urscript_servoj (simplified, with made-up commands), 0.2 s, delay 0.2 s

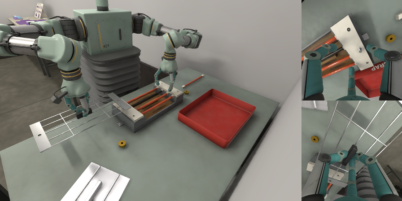R joints 106 60 -106 114 -115 102 15, 437 -316 131, -1 1 -100, -99 -10 1, 6, tips 0 -19 146, 4 5 145, -6 5 144. L joints 78 36 -76 118 -139 125 132, 429 144 98, 0 0 -100, -10 99 0, 83, tips 0 50 147, 43 -25 147, -43 -25 147. Torso joints 340. Base. Camera 963 -407 525, -63 52 -58, 62 79 3
right: servoj([1.8450, 1.0471, -1.8493, 1.9940, -2.0116, 1.7821, 0.2632])
right: rq_move(245)
right: set_thumb([0.000, -0.019, 0.146])
right: set_index([0.004, 0.005, 0.145])
right: set_middle([-0.006, 0.005, 0.144])
left: servoj([1.3627, 0.6337, -1.3227, 2.0566, -2.4341, 2.1872, 2.2958])
left: rq_move(106)
left: set_thumb([0.000, 0.050, 0.147])
left: set_index([0.043, -0.025, 0.147])
left: set_middle([-0.043, -0.025, 0.147])
set_torso([0.340])
set_base([0.000, 0.000, 0.0000])

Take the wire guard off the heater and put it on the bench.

right: servoj([1.7374, 1.1652, -1.9001, 1.9046, -2.0633, 1.6569, 0.1243])
right: rq_move(199)
right: set_thumb([0.000, 0.011, 0.127])
right: set_index([-0.028, -0.015, 0.112])
right: set_middle([0.024, -0.014, 0.115])
left: servoj([1.3623, 0.6347, -1.3226, 2.0562, -2.4338, 2.1865, 2.2947])
left: rq_move(105)
set_base([0.000, 0.000, -0.0001])
